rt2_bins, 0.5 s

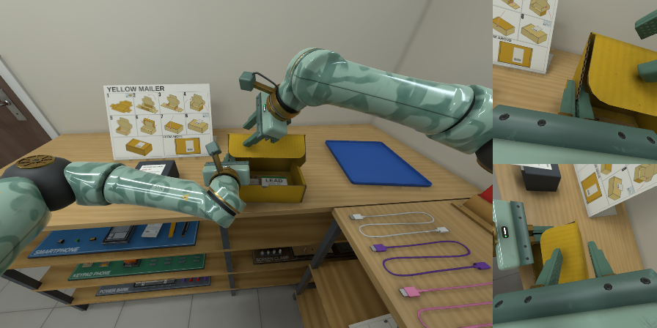R 606 -4 210, 46 51 -73, 85 0 53, 43. L 618 50 124, 98 1 -18, 2 -100 3, 2. Base. Head 0 37. Camera 208 0 412, 80 0 -60, 0 -100 0

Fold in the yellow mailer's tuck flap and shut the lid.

0 131 128 123 129 121 128 154 128 128 128 128 128 128 255 128 128 128 128 128
